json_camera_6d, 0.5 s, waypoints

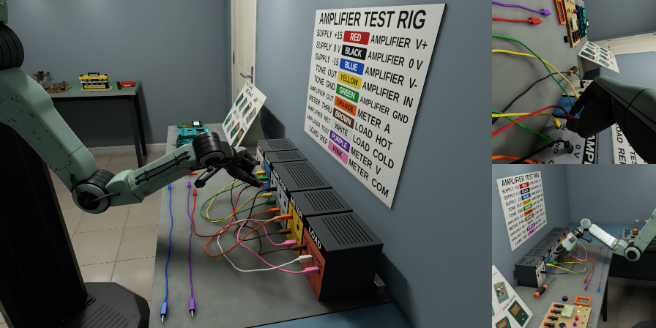R 30 56 971, 69 60 42, -15 -44 88, 0, tips 18 42 148, 22 69 151, 8 54 76, -14 52 67. Base. Camera 576, 1 -90 -44
{"arm": {"position": [0.030, 0.056, 0.971], "rotation": [-0.711, 0.669, 0.216, -0.149, -0.444, 0.884], "gripper": 0.000, "thumb": [0.018, 0.042, 0.148], "index": [0.022, 0.069, 0.151], "middle": [0.008, 0.054, 0.076], "ring": [-0.014, 0.052, 0.067]}, "base": [0.000, 0.000, 0.000]}

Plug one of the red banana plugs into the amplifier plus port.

{"arm": {"position": [0.040, 0.055, 0.971], "rotation": [-0.711, 0.669, 0.217, -0.149, -0.444, 0.884], "gripper": 0.000, "thumb": [0.021, 0.051, 0.146], "index": [0.023, 0.060, 0.148], "middle": [0.008, 0.053, 0.075], "ring": [-0.014, 0.052, 0.067]}, "base": [0.000, 0.000, 0.000]}
